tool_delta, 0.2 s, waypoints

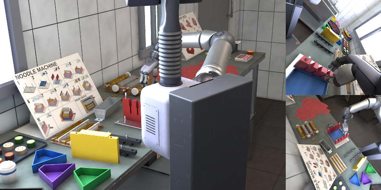R 9 541 1558, -1 100 4, -78 2 -63, 19, tips 12 23 104, 20 54 106, 5 55 105, -9 34 56. Base. Camera 714, -1 35 94, 100 3 0

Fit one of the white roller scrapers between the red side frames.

R538540507500500514493t500504500i500497500m500496500r500500500 B500500500
